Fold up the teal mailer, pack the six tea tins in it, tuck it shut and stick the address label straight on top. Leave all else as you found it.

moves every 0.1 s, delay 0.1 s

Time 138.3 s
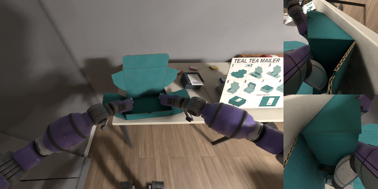C550 R539625347507561579400501508000t515534623i521547624m504551624r487552622e606571256 L478624337493564577400500491000t513461624i519449625m504449625r487449622e401585252 E500550

R502507501 L498504500
L498502499t507478491i500513495m500507497r501504499
R503508501t503526489m500494497 L499502499t501493498i500504499m499503499r500501500
R503508500 Lt499501500i500499500m499500500r500499500
Lt499501500i500499500m500499500r500498500
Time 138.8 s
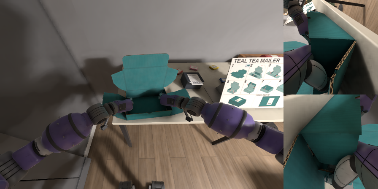C550 R538625347507561579400501508000t515534623i521545624m505549624r488551622e606572256 L478623337493564576400499491000t514461624i519449625m505449625r487449622e401585252 E500550

Lt500501499i500498499m500498499r500498500
Lt500501499i500497499m500497499r500497500
Lt501505500i500492500m500491500r500493499
Lt502506500i501492500r501493499
Lt502504501i501494501m499494501r501493500
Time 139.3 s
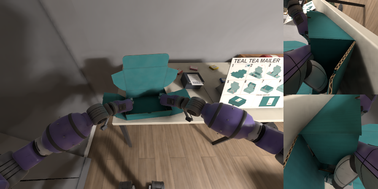C550 R538625347507561579400501508000t515534623i521545624m505549624r488551622e606572256 L478624337492565576400499490006t513465624i519445625m505445625r487445622e401585252 E500550

Lt501501500i502498500
L500497501499500500500t501503501i501496500m500496500r500495500
L500483501494499499500t501507501i501494500m500494500r500494500
L500469501489498497500t501506500
L500462500487498496500
